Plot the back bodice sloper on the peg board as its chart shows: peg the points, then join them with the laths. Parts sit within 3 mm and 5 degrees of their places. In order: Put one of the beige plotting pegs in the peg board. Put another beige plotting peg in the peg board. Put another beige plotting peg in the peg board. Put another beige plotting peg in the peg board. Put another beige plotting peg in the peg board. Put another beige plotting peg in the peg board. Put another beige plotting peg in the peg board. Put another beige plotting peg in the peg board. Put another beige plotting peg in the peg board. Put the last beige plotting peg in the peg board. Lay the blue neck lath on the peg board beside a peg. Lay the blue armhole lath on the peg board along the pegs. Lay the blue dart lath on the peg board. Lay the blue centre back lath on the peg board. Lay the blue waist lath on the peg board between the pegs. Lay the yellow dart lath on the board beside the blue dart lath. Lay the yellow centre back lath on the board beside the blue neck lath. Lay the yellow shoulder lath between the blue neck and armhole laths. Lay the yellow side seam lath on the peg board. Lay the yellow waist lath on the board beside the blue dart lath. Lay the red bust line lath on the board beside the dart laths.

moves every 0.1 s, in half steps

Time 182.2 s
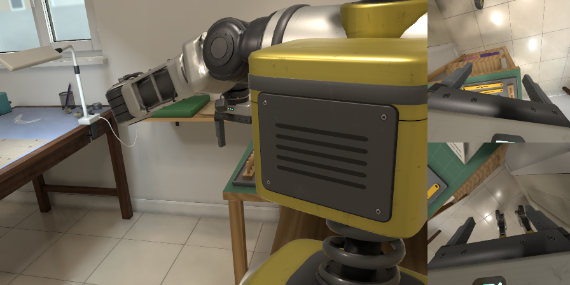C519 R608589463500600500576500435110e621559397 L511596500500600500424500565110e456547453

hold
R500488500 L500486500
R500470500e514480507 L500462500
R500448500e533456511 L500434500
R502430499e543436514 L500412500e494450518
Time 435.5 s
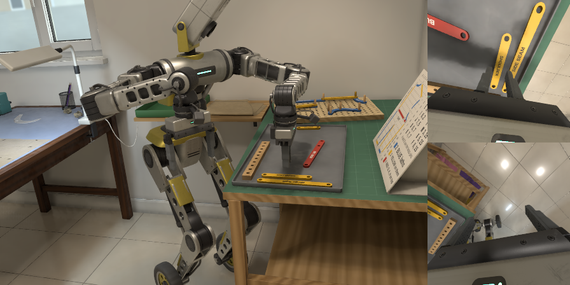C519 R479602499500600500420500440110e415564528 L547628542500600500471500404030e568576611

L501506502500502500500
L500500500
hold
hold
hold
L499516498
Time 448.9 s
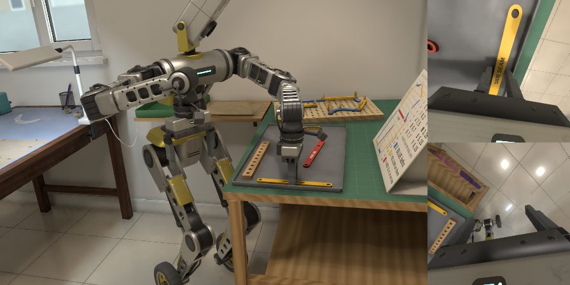C519 R479602499500600500420500440110e415564528 L550637530500600500468500405030e554580602

hold
hold
L500500500
hold
hold
L500500500500500500470
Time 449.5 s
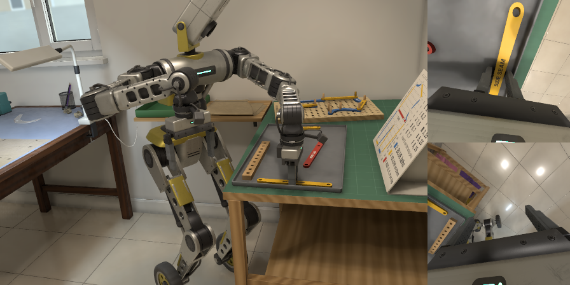C519 R479602499500600500420500440110e415564528 L550639530500600500468500405030e553580602

hold
hold
hold
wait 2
L500474500
L501448502
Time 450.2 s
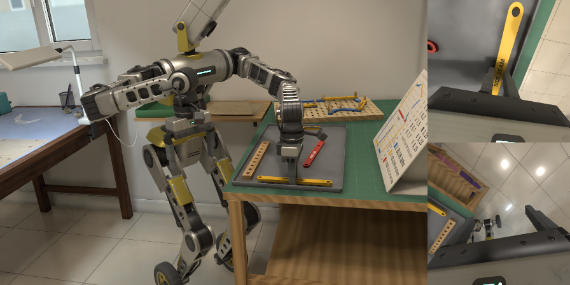C519 R479602499500600500420500440110e415564528 L550635530500600500468500405020e554579602

L506424513
L512416529
L525436558
L537468584
L544490599501498502500
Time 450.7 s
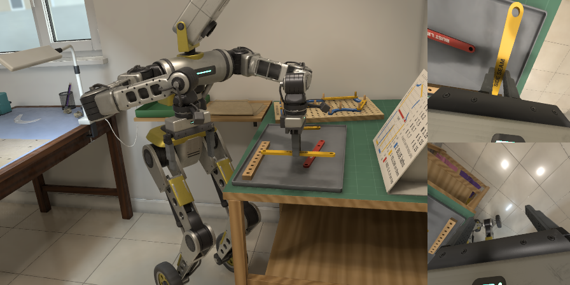C519 R479602499500600500420500440110e415564528 L556619545500600499468499405020e570575612

L543498605
L542500603503498500500
L544502602503496500500
L544502602
L542504603
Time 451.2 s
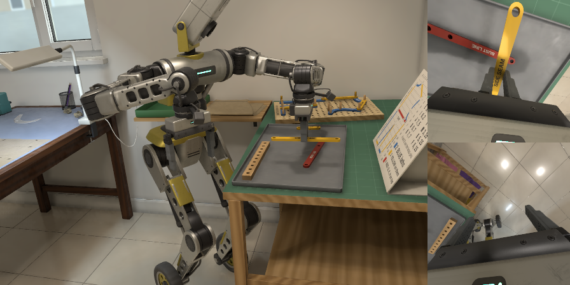C519 R479602499500600500420500440110e415564528 L568619573500600499470499404020e587578638

L544502602501498502500
L544502602
L544502602
L542502603503498500500
L542500603
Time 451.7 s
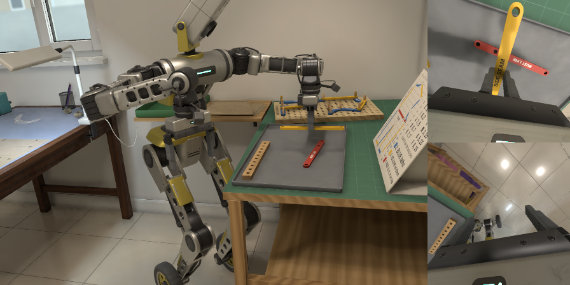C519 R479602499500600500420500440110e415564528 L578619598500600500472500404020e594577668

L541500604500498500500
L538502604500498500500
L533500605501498502500
L531500605501498502500
L528500605500498500500
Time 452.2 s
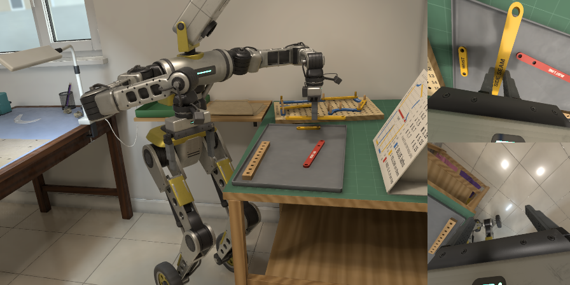C519 R479602499500600500420500440110e415564528 L588619627500600500474500404020e587569699

L523500606
L520500608502498499500
L515500611e421452587
L510498609501498502500
L506500607501496502500
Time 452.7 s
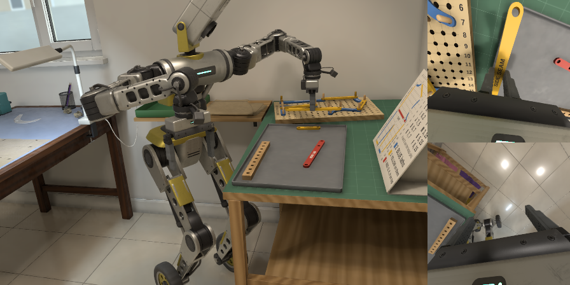C519 R479602499500600500420500440110e415564528 L592619660500600500476500403020e567555724

L505500605
L503500597
L502500587500498500500
L501500575
L499500561e452492517
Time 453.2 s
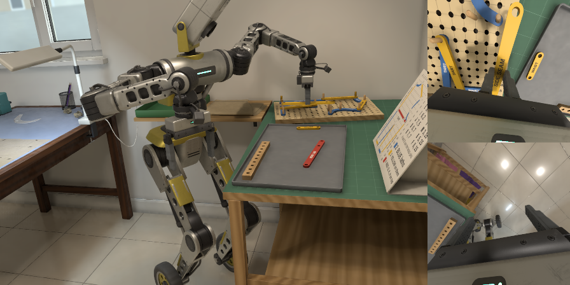C519 R479602499500600500420500440110e415564528 L592620682500600500477500403020e546546734

L499508540e472502510
L500516521
L502514509
hold
L500500500
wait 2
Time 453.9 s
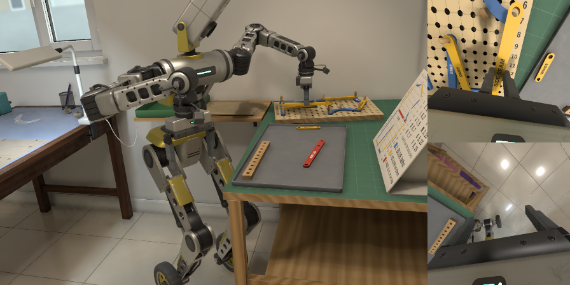C519 R479602499500600500420500440110e415564528 L592622688500600500477500403020e542547736

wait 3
L497504500
L497510500
L500514500
L500518500
L500524500
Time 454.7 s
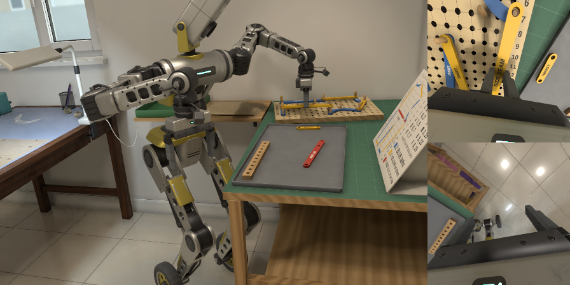C519 R479602499500600500420500440110e415564528 L592625688500600500477500403020e543547736

L500530500
L500530500
L500526500
L500514500
hold
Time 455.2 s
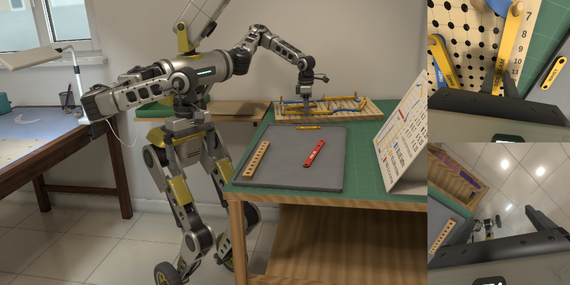C519 R479602499500600500420500440110e415564528 L592632688500600500477500403020e546547735

hold
L500500500500498500510
hold
hold
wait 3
L500478500
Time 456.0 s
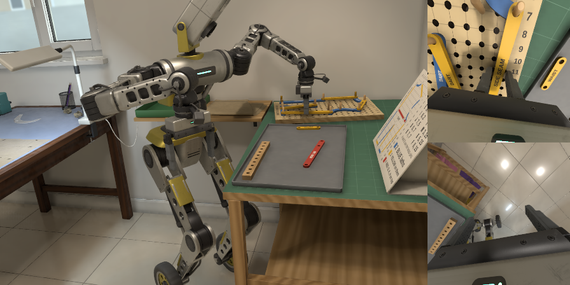C519 R479602499500600500420500440110e415564528 L592632688500600500478500402030e546547735

L499456496e484496506
L499446474500504500500e497500503
L502450449500506500500e522506495
L501470423500508500500
L501492405500510500500
